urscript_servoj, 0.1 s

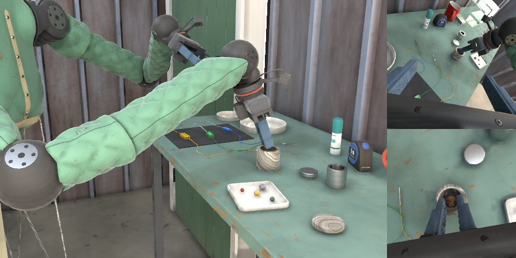R joints 63 13 -61 90 -129 93 31, 855 125 70, 30 18 -94, 52 -85 0, 19. L joints 15 64 -8 143 48 -62 -125, 630 300 218, 81 -35 -47, -21 -92 32, 110. Torso joints 636. Camera 1069 -799 372, -39 88 -28, 92 40 0
servoj([1.1066, 0.2299, -1.0622, 1.5786, -2.2581, 1.6178, 0.5469]) # right
rq_move(212) # right
servoj([0.2699, 1.1157, -0.1358, 2.4973, 0.8302, -1.0779, -2.1743]) # left
rq_move(0) # left
set_torso([0.636])

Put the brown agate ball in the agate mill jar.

servoj([1.1057, 0.2268, -1.0636, 1.5754, -2.2601, 1.6137, 0.5473]) # right
rq_move(222) # right
